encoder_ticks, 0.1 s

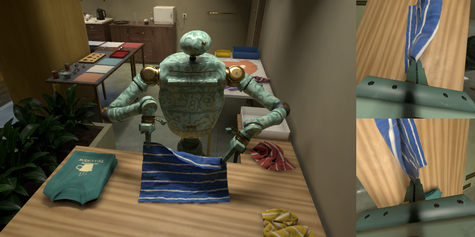R joints 36 48 -39 141 103 -143 37, 366 -230 1044, 34 -3 -94, 93 -14 34, 2. L joints 47 55 -54 116 101 -75 -34, 424 157 1006, 15 -56 -81, -95 14 -27, 2. Torso joints 414. Base. Camera 1362 -62 1801, -86 -1 -51, -1 100 0
2462,2598,1604,3651,3219,427,2467,2,2578,2669,1431,3364,3197,1194,1665,2,414,0,0,2048

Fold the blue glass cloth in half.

2577,2601,1529,3656,3249,420,2527,0,2580,2663,1450,3351,3201,1214,1627,3,415,0,0,2048
